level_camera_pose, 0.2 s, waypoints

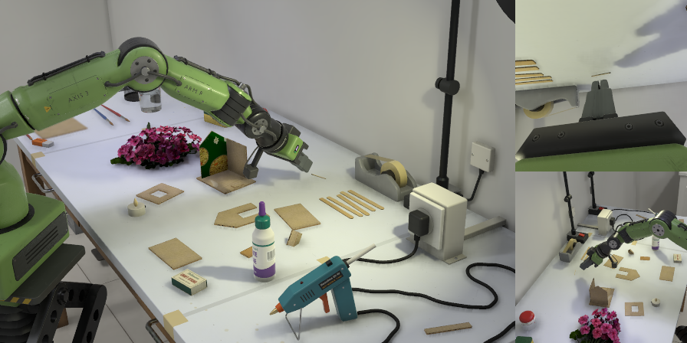R 81 638 1471, 51 69 51, -70 0 71, 2. Camera 686, -2 41 91, 100 4 0
R520660618551569551430500571002

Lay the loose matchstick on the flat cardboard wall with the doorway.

R521660618551569551429500571042
